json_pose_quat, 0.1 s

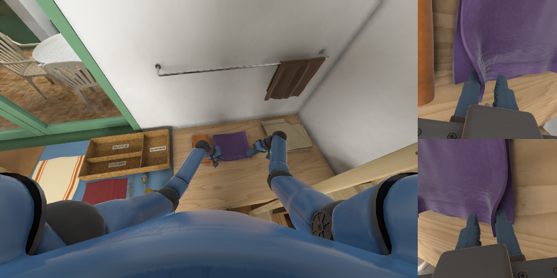R 522 -275 837, -4 53 -85, 13 -84 -53, 24. L 494 -80 838, 10 -52 -85, 9 -84 53, 22. Base. Head 0 58. Camera 100 0 1698, 53 0 -85, 0 -100 0
{"right": {"position": [0.522, -0.275, 0.837], "rotation": [0.277, -0.958, -0.069, -0.001], "gripper": 0.024}, "left": {"position": [0.494, -0.080, 0.838], "rotation": [0.273, 0.960, 0.060, 0.038], "gripper": 0.022}, "base": [0.000, 0.000, 0.000], "head": [-0.001, 1.012]}

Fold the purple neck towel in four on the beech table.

{"right": {"position": [0.524, -0.284, 0.848]}, "left": {"position": [0.492, -0.072, 0.848], "rotation": [0.273, 0.960, 0.059, 0.038]}}
